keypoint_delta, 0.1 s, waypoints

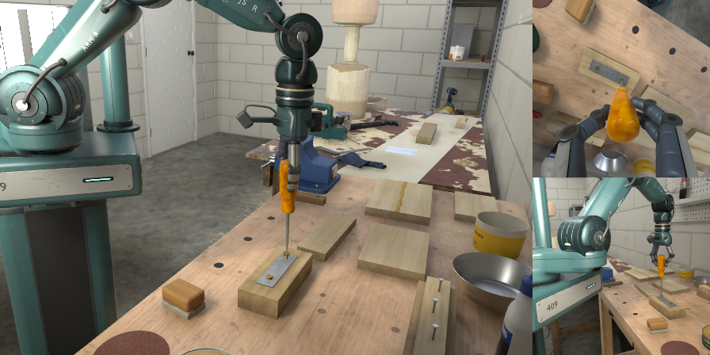R 47 231 651, 0 100 0, -6 0 100, 19, tips 0 -17 121, 10 18 122, -10 15 122. Camera 417, 1 33 94, 100 -3 0

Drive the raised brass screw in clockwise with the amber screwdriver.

R501500500500501514502501487t500523489i500478491m500483493
